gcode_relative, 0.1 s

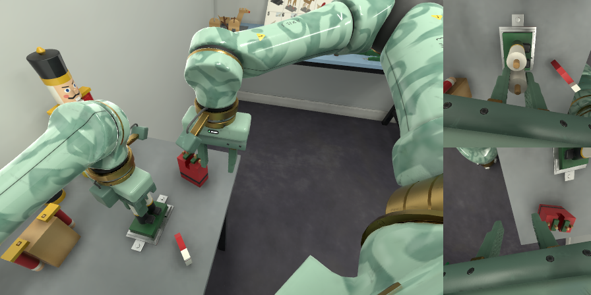R 409 -219 160, -2 1 -100, 79 61 -1, 47. L 461 -45 102, 1 1 -100, -92 -40 -1, 23. Base. Camera 184 -50 499, 54 -43 -72, -62 -78 0

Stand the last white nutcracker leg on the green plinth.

T2 G91 G1 X0.7 Y-0.3 Z-2.4 A0.0 B0.0 C0.0 S13.0
